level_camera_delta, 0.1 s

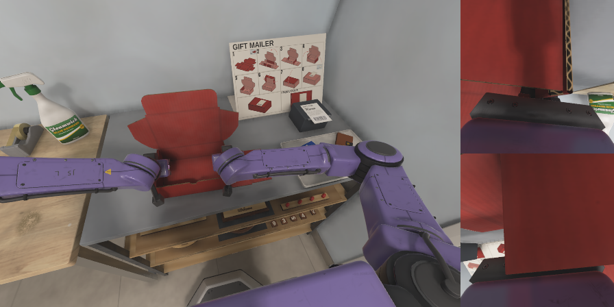R -18 520 404, -11 71 69, -99 0 -16, 21. L -238 518 359, -13 77 62, -99 -3 -17, 13. Base. Head -12 51. Camera 549, 0 78 63, 100 0 0

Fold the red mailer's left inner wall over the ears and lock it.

R500502500499500500507 L501503497502500497491 E501500
